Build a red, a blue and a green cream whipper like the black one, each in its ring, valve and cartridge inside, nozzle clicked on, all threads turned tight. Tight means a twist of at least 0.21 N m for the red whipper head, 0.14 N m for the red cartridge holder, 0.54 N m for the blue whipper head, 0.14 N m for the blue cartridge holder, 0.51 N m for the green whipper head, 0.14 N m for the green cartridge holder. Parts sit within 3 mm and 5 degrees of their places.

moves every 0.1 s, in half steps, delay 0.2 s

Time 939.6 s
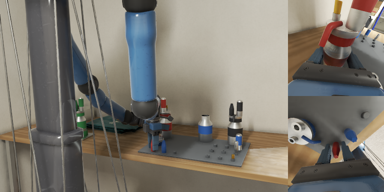C509 R504621591499600500540501408036e496553512 L526608644596526510511500401071e431541591

R500500497500500500475
hold
hold
hold
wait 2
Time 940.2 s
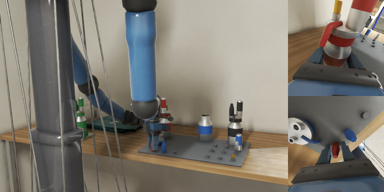C509 R504621591499600500540501408023e496553512 L526608644596526510511500401071e431541591

R500496500
R500484500
R502468501
R505450504500498500500
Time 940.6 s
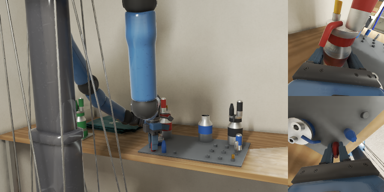C509 R504620591499600500540501408022e496553512 L526608644596526510511500401071e431541591

R511430512500496500500
R525410530501496498500
R537398546501494498500
R545396561504494498500
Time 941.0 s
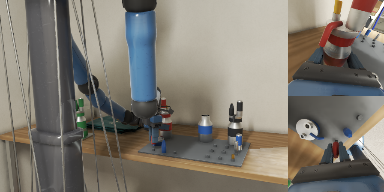C509 R506608593499600501541501409022e496552514 L526608644596526510511500401071e431541591

R549396569510494498500
R546400575512494495500
R542404579512494495500
R537410588511494496500
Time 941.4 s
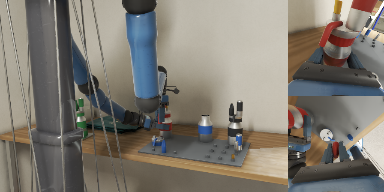C509 R517585606501600506546505411022e501548530 L526608644596526510511500401071e431541591

R531416596510494498500
R521428606504494498500
R515448611498492499500
R505490600494494500500
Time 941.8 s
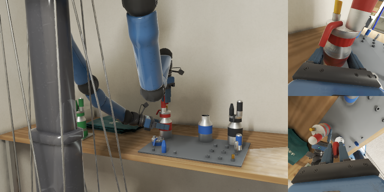C509 R525566626503599513550510414022e506538550 L526608644596526510511500401071e431541591

R499530584490496502500
R495552551489496501500
R497556521489496501500
R497550503490498502500
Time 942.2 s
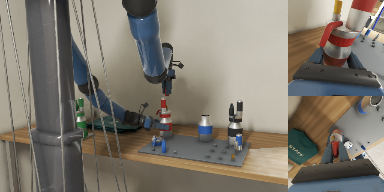C509 R526566647502600507553505416022e509523567 L526608644596526510511500401071e431541591

R500538497493498502500
R500522497
hold
hold
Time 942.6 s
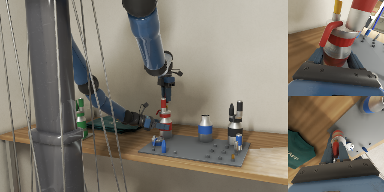C509 R526575648500600500555500417022e509520570 L526608644596526510511500401071e431541591

hold
R498504499499500502500
R497508500
R497514500
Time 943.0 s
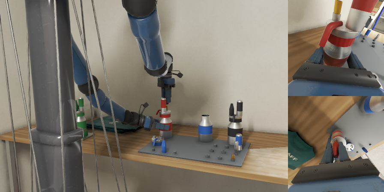C509 R525576648500600500555500417022e509520570 L526608644596526510511500401071e431541591

R498518499
R500522500
R500522500
R500516500
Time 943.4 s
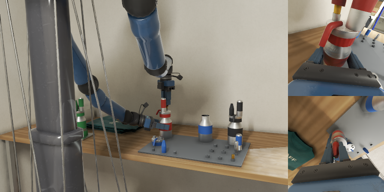C509 R525580648500600500555500417022e509520570 L526608644596526510511500401071e431541591

R500514500
R500514500
R500518500
R500522500
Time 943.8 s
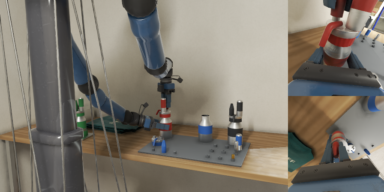C509 R525583648500600500555500417022e509519570 L526608644596526511511500401071e431541591

R500524500
R501530498
R500534497
R500530497
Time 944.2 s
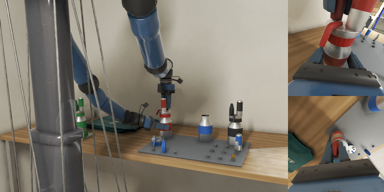C509 R525584648500600500555500417022e509518571 L526608644596526511511499401071e431540592

R500526497
R500514497
R500504497
R498496499
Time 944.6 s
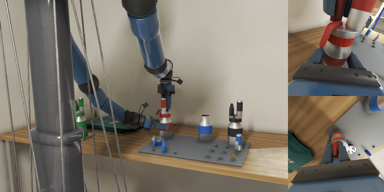C509 R525585648500600500555500417022e509519570 L526608644596526511511500401071e431541591

R498492499
hold
hold
hold
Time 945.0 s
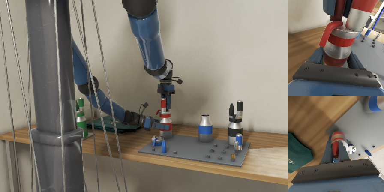C509 R525585648500600500555500417022e509520570 L526608644596526511511500401071e431541591

R498498499500500500500
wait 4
R498498499
hold
hold
R500498500500500500540
hold
hold
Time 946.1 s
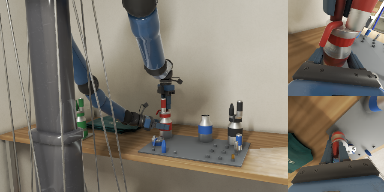C509 R525585648500600500555500417022e509520570 L526608644596526510511500401071e431541591

hold
R500500497
hold
hold
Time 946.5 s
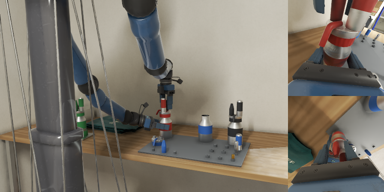C509 R525584648500600500555500417062e509520570 L526608644596526510511500401071e431541591

hold
R500496500
R500480500
R500462500499500502500
R501446498
R514436493
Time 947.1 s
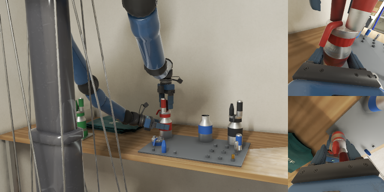C509 R525582648500600500555500417062e509520570 L526608644596526510511500401071e431541591

R551448475500502500500
R588468457
R606496449
R610520447 L501496498
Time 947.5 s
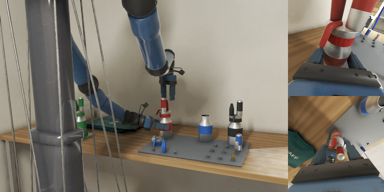C509 R532570644500600500554500416062e514522567 L526608644596526510511500401071e431541591

R608538446498502499500 L500482500
R604542450 L497464503500498500500
R595546453 L489442509501492498500
R581548459 L477424514501484498500
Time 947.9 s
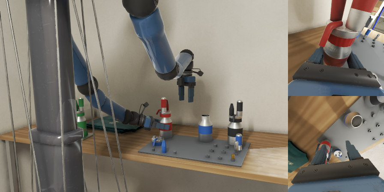C509 R556575633499600499554500416062e524524560 L527606644596527510511500401071e428544587

R557542468 L458408527500478497500
R537534479501502498500 L442398542500476497500
R516520490 L427400553500474497500
R504506498 L416406560501474498500
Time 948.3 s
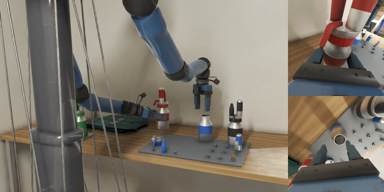C509 R572585625499600499553500416062e530524557 L520589649594527523523500403071e416550575

L409414561501474498500
L405418563501472498500
L401426559501472498500
L396432558501474498500
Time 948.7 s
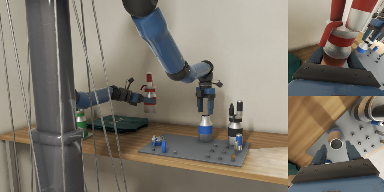C509 R574587624500600500553500415062e530524557 L501571662587527541542500409071e409552569

L390438556501474498500
L386444552501474498500
L380452546501472498500
L375456542501472498500
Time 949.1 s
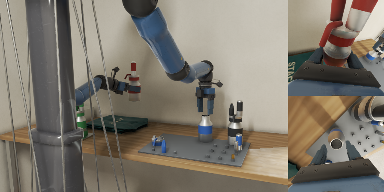C509 R574587624500600500553500415062e530524557 L478557675577526558560500420071e405553566

L372464537500474500500
L370472530500474500500
L367482522500472500500
L363490513501472498500
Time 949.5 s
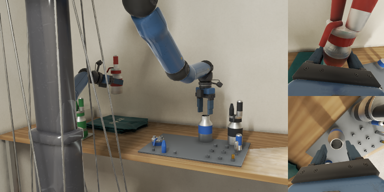C509 R573587624500600500553500415062e530524557 L450549684564526572575500433071e402553564

L363498505501474498500
L364508498500474500500
L365518491502472501500
L367524485502472501500
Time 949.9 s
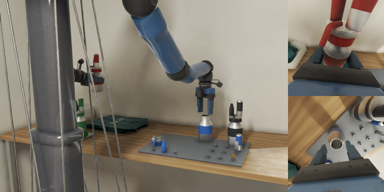C509 R573587624500600500553500415062e530524557 L421548687548526583587500450071e401553560

L369534476500474500500
L373540472500474500500
L376548466500472500500
L380552464500472500500
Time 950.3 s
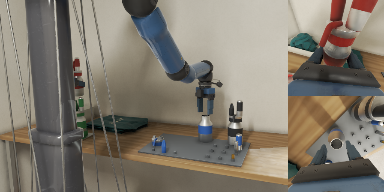C509 R573587624500600500553500415062e530524557 L388556682528526592596500471071e402553555

L384560460502474501500
L388566458502472501500
L395576456500472500500
L404582458500474500500
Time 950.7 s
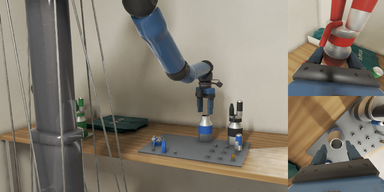C509 R573587624500600500553500415062e530524557 L366567675511526596599500488071e404553552

L420586464500476500500
L436584473500476500500
L458572482500480500500
L478556489500488500500
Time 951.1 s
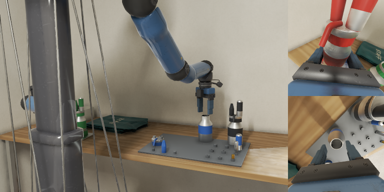C509 R573587624500600500553500415062e530524557 L347585667493526596600500507071e404553553

L491532495500494500500
hold
hold
hold
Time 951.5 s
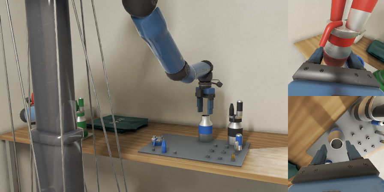C509 R573587624500600500553500415062e530524557 L342595665485526595599500515071e403553554

hold
hold
L500496500502500501500
hold
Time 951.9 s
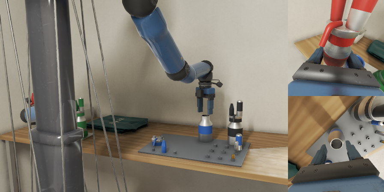C509 R573587624500600500553500415062e530524557 L342595665485526595599500515071e403553554

L501496498
hold
hold
R503512497 L497496519
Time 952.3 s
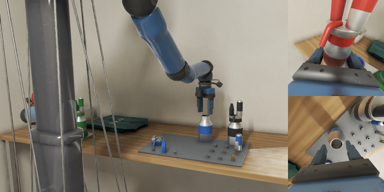C509 R573587624500600500553500415062e530524557 L342595665485526595599501515071e403553554

R503524497502498501500 L493496542
R501528496 L489496562
R501524498 L488496575
R500522500 L487492579
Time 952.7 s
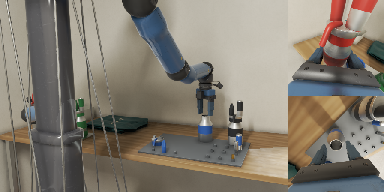C509 R574590624499600500554501416062e531524557 L341595671485526595599500515071e398553560

R500516500 L488492575
L490498560
L492506546501500498500
R501500498 L495510530
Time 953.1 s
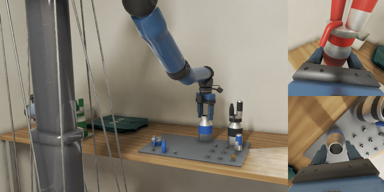C509 R574595624499600500554500416062e531524557 L339594689485526595599500515071e390551572

L497512519
L498512511
L498508509
L499514504
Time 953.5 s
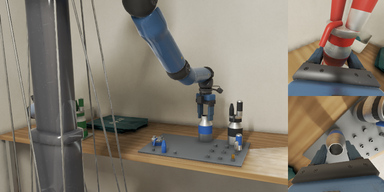C509 R574595624499600500554500416062e531523557 L338597695485526596599500515071e387549578

L499518502
L501524498
L501526498
L501526498
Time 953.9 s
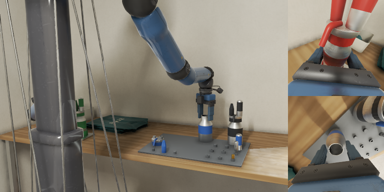C509 R574595624500600500554500416062e531523557 L337601696485526596599500515071e385548581

L501522498
L498514499
L498508499
hold
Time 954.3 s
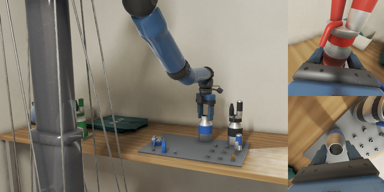C509 R574595624500600500554500416062e531523557 L338607696485525596599500515071e382546585

hold
hold
hold
R498498499500500500468 L501500498500500500523
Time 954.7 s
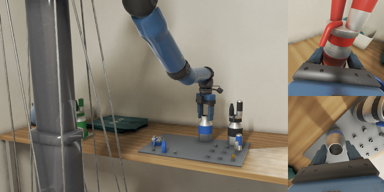C509 R574595624500600500554501416062e531523557 L337607696485526596599500515071e382546585

hold
hold
hold
L500500500
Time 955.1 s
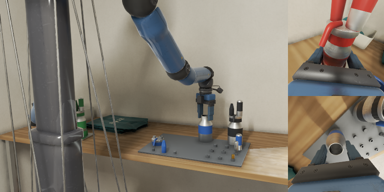C509 R574595624500600500554501416053e531524557 L337607696485526596599500515078e382546585

hold
R500494500 L501498493
R499482502 L503494479
R485470508 L507488458
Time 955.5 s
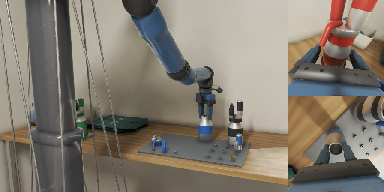C509 R574595623500600500554500416042e531524557 L338607696485526596599500515094e382546585

R464468517 L510482440
R444472528 L523470428502508501500
R427480538 L543450421502520501500
R418488542 L565432432500530500500
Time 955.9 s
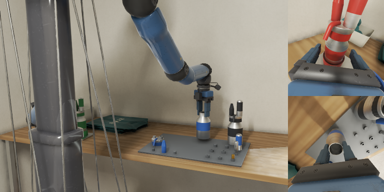C509 R569589626500600500554500416042e527525558 L340604686486526596599500515094e390551571

R415492543500498500500 L582416455500534500500
R417498544 L592408480501536498500
R417502544 L599408493501538498500
R418504542 L601410500500538500500
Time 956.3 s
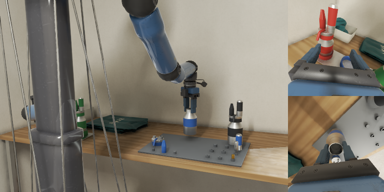C509 R551587636500600500554500416042e519524563 L354589673507526596600500493094e401553556

R419506541 L604412503500536500500
R426510536500498500500 L608414504501536498500
R440512530 L611418507503538500500
R457514521 L615424505503538500500
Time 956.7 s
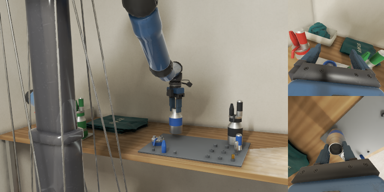C509 R531589646500600500555500416042e512519570 L379567672534527590593500464094e403553553

R475516513 L618430502501538498500
R488516508 L623438499501538498500
R496516502 L630448494501538498500
R500510500 L632460488501538498500
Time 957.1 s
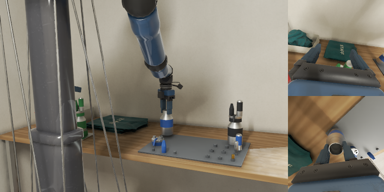C509 R525593650500600500555500417042e509514574 L401554672555526579582500443094e402553555

L633474481501538498500
L633492473501538498500
L632506467501538498500
L626522462501532498500
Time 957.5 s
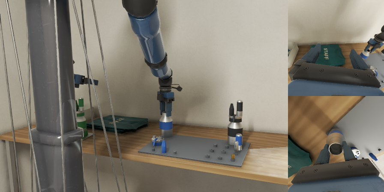C509 R524595650500600500555500417042e510512575 L429547669574526562565500424094e401553557

L621538459500520500500
L615550457500510500500
L609560454
L602568453
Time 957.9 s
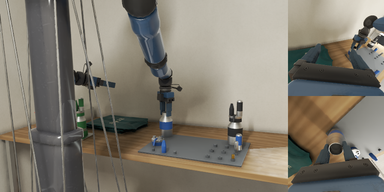C509 R524595650500600500555500417042e510512575 L456554660584527548550500413094e401553553

L598574455501502498500
L593580457
L591584457
L590586461
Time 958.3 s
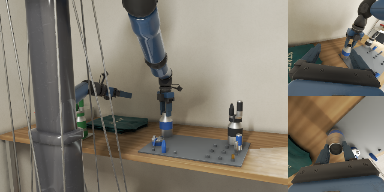C509 R525595650500600500555500417042e510512575 L477569650584526547549500413094e398553548

L590590467
L588590476
L581584486
L571572495
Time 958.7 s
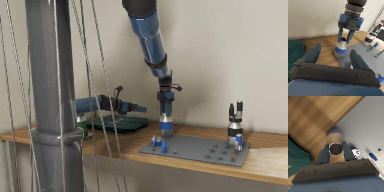C509 R524595650500600500555500417042e510512575 L498590642585525547548500412094e400553554

L557556505
L536536507
L514516505
hold
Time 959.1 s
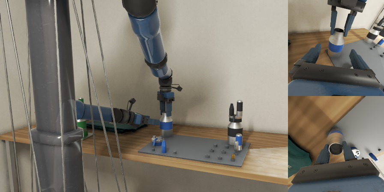C509 R525595650499600500555500417042e510512575 L510602642585525547548500412094e409553563

hold
hold
hold
hold
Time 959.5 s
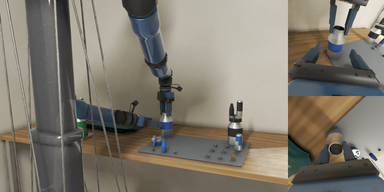C509 R524595650500600500555500417042e510512575 L511602642585526547548500412094e410553564

L501502498
hold
hold
hold
R500500500500500500538
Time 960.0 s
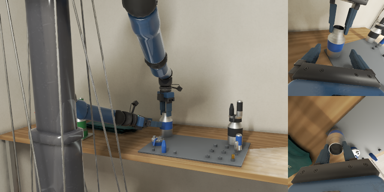C509 R525595650500600500555500417042e510512575 L511603642585526546548500412094e410553564

hold
hold
hold
hold
hold
